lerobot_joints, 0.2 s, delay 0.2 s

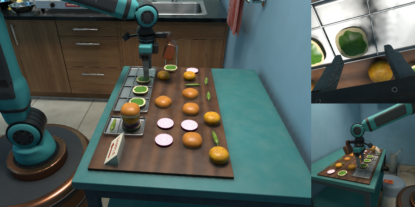R joints -16 -4 115 0 69 15, 571 144 62, 0 0 -100, -1 100 0, 71. Base. Camera 712 -794 518, -10 83 -55, 99 11 -1
{"j1.pos": -15.8, "j2.pos": -4.5, "j3.pos": 114.9, "j4.pos": -0.1, "j5.pos": 69.4, "j6.pos": 15.4, "grip.pos": 64, "forward.pos": 0.0, "left.pos": 0.0, "turn_left.pos": 0.0}

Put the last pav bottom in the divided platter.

{"j1.pos": -22.1, "j2.pos": 5.1, "j3.pos": 103.0, "j4.pos": 0.3, "j5.pos": 71.7, "j6.pos": 25.5, "grip.pos": 64, "forward.pos": 0.2, "left.pos": -0.1, "turn_left.pos": 0.0}
